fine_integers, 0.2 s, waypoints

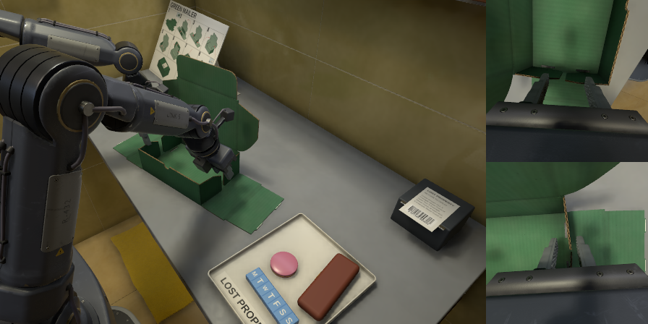R 543 -82 54, 41 6 -91, 13 -99 0, 30. L 498 147 82, 6 -15 -99, -99 -13 -4, 59. Base. Camera 131 -570 623, 54 54 -65, 70 -71 -1
54310,-8223,5413,-30334,-2041,-6520,3011,49774,14674,8199,22995,-20182,2286,5870,0,0,0

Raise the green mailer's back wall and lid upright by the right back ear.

53504,-8894,7947,-30410,-2083,-6433,2411,50084,14026,6678,23207,-20072,2590,5757,-29,11,-5
